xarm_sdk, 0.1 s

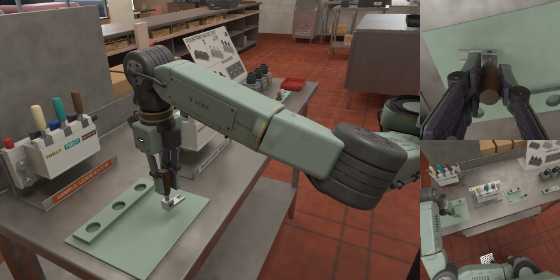R 629 366 106, 0 0 -100, 8 100 0, 19. Base. Camera 236 731 481, 53 -71 -47, -81 -58 -3
arm.set_servo_cartesian([629.4, 366.2, 105.5, -179.8, 0.0, 175.2])
arm.set_gripper_position(135)
base.move(0.0, 0.0, 0.0)

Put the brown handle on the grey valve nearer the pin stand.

arm.set_servo_cartesian([629.3, 361.1, 107.5, -179.8, 0.0, 176.7])
arm.set_gripper_position(56)
base.move(-0.1, 0.0, 0.0)
